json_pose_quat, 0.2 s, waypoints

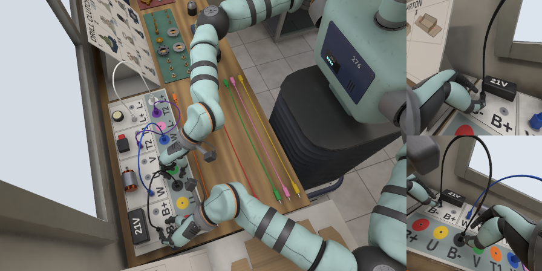R 617 97 87, 7 36 -93, 98 -18 0, 11, tips 13 23 104, 13 56 105, 6 36 62. L 676 218 68, 53 -43 -73, -64 -77 -1, 11, tips 13 -23 104, 13 -57 106, 5 -36 62. Base. Camera 589 328 746, -11 -44 -89, -95 30 -3
{"right": {"position": [0.617, 0.097, 0.087], "rotation": [0.119, -0.756, -0.627, -0.143], "gripper": 0.011, "thumb": [0.013, 0.023, 0.104], "index": [0.013, 0.056, 0.105], "middle": [0.006, 0.036, 0.062]}, "left": {"position": [0.676, 0.218, 0.068], "rotation": [0.119, 0.874, -0.317, 0.349], "gripper": 0.011, "thumb": [0.013, -0.023, 0.104], "index": [0.013, -0.057, 0.106], "middle": [0.005, -0.036, 0.062]}, "base": [0.000, 0.000, 0.000]}

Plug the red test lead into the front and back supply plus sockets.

{"right": {"position": [0.604, 0.090, 0.118], "rotation": [0.092, -0.758, -0.636, -0.113], "thumb": [0.013, 0.023, 0.105], "middle": [0.005, 0.037, 0.062]}, "left": {"position": [0.659, 0.219, 0.099], "rotation": [0.093, 0.879, -0.352, 0.308], "gripper": 0.010, "index": [0.013, -0.057, 0.105]}}
